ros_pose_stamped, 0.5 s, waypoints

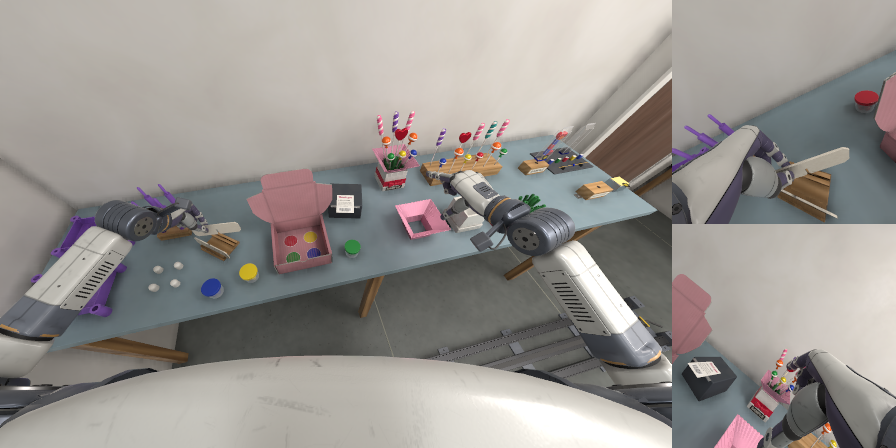R 521 -260 246, 55 26 -80, 72 35 61, 72, tips 15 -12 123, 16 105 124, 6 44 74, -10 40 66, -21 39 60. L 511 399 112, 5 -23 -97, -96 -29 2, 0, tips 15 -41 124, 17 -54 125, 6 -44 65, -10 -41 58, -21 -40 53. Base. Head 0 54. Camera 123 0 668, 59 0 -81, 0 -100 0
right_pose: {position: {x: 0.5211, y: -0.2599, z: 0.2460}, orientation: {x: 0.503, y: 0.803, z: 0.271, w: 0.170}}
right_gripper: {position: 0.0720}
right_thumb: {thumb_x: 0.0151, thumb_y: -0.0123, thumb_z: 0.1230}
right_index: {index_x: 0.0156, index_y: 0.1055, index_z: 0.1238}
right_middle: {middle_x: 0.0061, middle_y: 0.0438, middle_z: 0.0741}
right_ring: {ring_x: -0.0101, ring_y: 0.0401, ring_z: 0.0662}
right_little: {little_x: -0.0215, little_y: 0.0386, little_z: 0.0601}
left_pose: {position: {x: 0.5108, y: 0.3986, z: 0.1124}, orientation: {x: 0.798, y: -0.590, z: 0.089, w: 0.079}}
left_gripper: {position: 0.0000}
left_thumb: {thumb_x: 0.0151, thumb_y: -0.0411, thumb_z: 0.1242}
left_index: {index_x: 0.0168, index_y: -0.0542, index_z: 0.1251}
left_middle: {middle_x: 0.0063, middle_y: -0.0439, middle_z: 0.0652}
left_ring: {ring_x: -0.0096, ring_y: -0.0407, ring_z: 0.0580}
left_little: {little_x: -0.0212, little_y: -0.0402, little_z: 0.0526}
base: {forward: 0.0000, left: 0.0000, turn_left: 0.000}
head: {pan: 0.002, tilt: 0.944}

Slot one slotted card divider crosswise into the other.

right_pose: {position: {x: 0.5217, y: -0.2609, z: 0.2460}, orientation: {x: 0.503, y: 0.803, z: 0.271, w: 0.170}}
right_gripper: {position: 0.0716}
right_thumb: {thumb_x: 0.0149, thumb_y: -0.0120, thumb_z: 0.1231}
right_index: {index_x: 0.0158, index_y: 0.1056, index_z: 0.1242}
right_middle: {middle_x: 0.0066, middle_y: 0.0432, middle_z: 0.0746}
right_ring: {ring_x: -0.0107, ring_y: 0.0398, ring_z: 0.0666}
right_little: {little_x: -0.0212, little_y: 0.0385, little_z: 0.0600}
left_pose: {position: {x: 0.4808, y: 0.4106, z: 0.1104}, orientation: {x: 0.931, y: -0.344, z: 0.108, w: 0.051}}
left_thumb: {thumb_x: 0.0166, thumb_y: -0.0501, thumb_z: 0.1211}
left_index: {index_x: 0.0180, index_y: -0.0448, index_z: 0.1215}
left_middle: {middle_x: 0.0063, middle_y: -0.0449, middle_z: 0.0627}
left_ring: {ring_x: -0.0096, ring_y: -0.0413, ring_z: 0.0566}
left_little: {little_x: -0.0208, little_y: -0.0401, little_z: 0.0526}
base: {forward: 0.0000, left: 0.0001, turn_left: 0.000}
head: {pan: 0.004, tilt: 0.943}
